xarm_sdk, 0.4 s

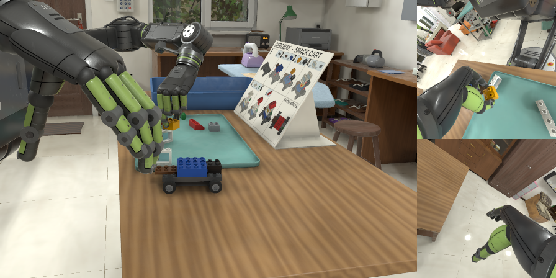R 401 -422 1047, 1 0 -100, 100 0 1, 96, tips 15 -12 123, 21 106 124, 4 106 125, -13 107 122, -28 104 102. L 396 207 904, 0 0 -100, 42 91 0, 16, tips 15 -24 124, 16 -65 125, 6 -44 67, -9 -40 60, -21 -40 54. Base. Camera 528 -783 1180, -4 95 -31, 100 4 2
right.set_servo_cartesian([401.3, -422.3, 1047.0, 179.5, 0.2, 90.1])
right.set_gripper_position(850)
right.move_thumb(15.0, -12.0, 123.1)
right.move_index(21.1, 105.6, 124.2)
right.move_middle(4.0, 106.3, 125.3)
right.move_ring(-12.5, 106.7, 121.6)
right.move_little(-28.1, 104.4, 102.2)
left.set_servo_cartesian([395.6, 207.0, 904.0, 179.9, 0.2, 154.9])
left.set_gripper_position(138)
left.move_thumb(15.0, -23.9, 124.2)
left.move_index(16.0, -64.9, 125.4)
left.move_middle(6.3, -44.0, 67.5)
left.move_ring(-9.4, -40.0, 59.7)
left.move_little(-20.7, -40.4, 54.1)
base.move(0.0, 0.0, 0.0)

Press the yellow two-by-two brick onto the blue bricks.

right.set_servo_cartesian([402.0, -423.1, 1046.0, 179.5, 0.1, 90.1])
right.move_thumb(14.9, -12.0, 123.1)
left.set_servo_cartesian([437.7, 109.4, 910.4, 180.2, 0.2, 177.3])
left.set_gripper_position(8)
left.move_thumb(16.7, -40.6, 120.4)
left.move_index(18.1, -48.1, 120.2)
left.move_middle(6.3, -44.0, 64.0)
left.move_ring(-10.4, -41.0, 57.2)
left.move_little(-20.8, -40.3, 52.3)
base.move(0.1, 0.0, 0.0)
